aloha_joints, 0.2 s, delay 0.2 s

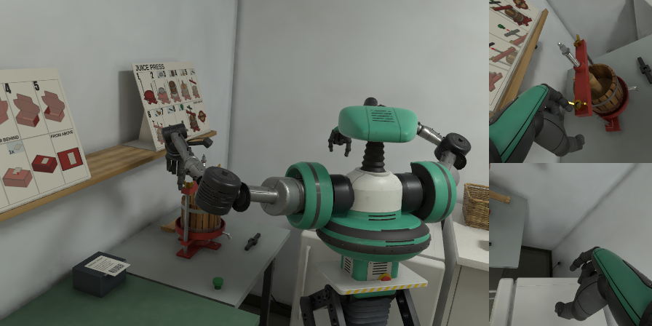R joints 122 52 -83 110 92 -80 38, 475 -121 369, 0 -1 -100, 92 39 0, 41, tips 15 8 124, 15 85 125, 7 44 74, -10 40 66, -22 39 60. L joints 74 119 -56 107 119 -66 -24, 347 522 291, 1 0 -100, -97 24 -1, 30, tips 15 -15 124, 15 -77 126, 6 -44 74, -10 -40 66, -21 -39 60. Torso joints 256. Base. Camera -1012 700 775, 92 -27 -28, -26 -96 7
[1.295, 2.084, -0.970, 1.862, 2.075, -1.156, -0.414, 0.31, 0.015, -0.015, 0.124, 0.015, -0.077, 0.126, 0.006, -0.044, 0.074, -0.010, -0.040, 0.066, -0.021, -0.039, 0.060, 2.126, 0.914, -1.452, 1.920, 1.601, -1.402, 0.664, 0.43, 0.015, 0.008, 0.124, 0.015, 0.085, 0.125, 0.007, 0.044, 0.074, -0.010, 0.040, 0.066, -0.022, 0.039, 0.060, 0.256, 0.000, 0.000, 0.000]

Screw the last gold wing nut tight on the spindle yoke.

[1.295, 2.120, -0.953, 1.993, 2.057, -1.115, -0.310, 0.34, 0.016, -0.015, 0.124, 0.014, -0.083, 0.125, 0.006, -0.044, 0.074, -0.010, -0.041, 0.066, -0.021, -0.039, 0.060, 2.127, 0.917, -1.451, 1.924, 1.602, -1.403, 0.665, 0.42, 0.015, 0.008, 0.124, 0.015, 0.084, 0.125, 0.007, 0.044, 0.074, -0.010, 0.041, 0.065, -0.021, 0.039, 0.060, 0.256, 0.000, 0.000, 0.000]
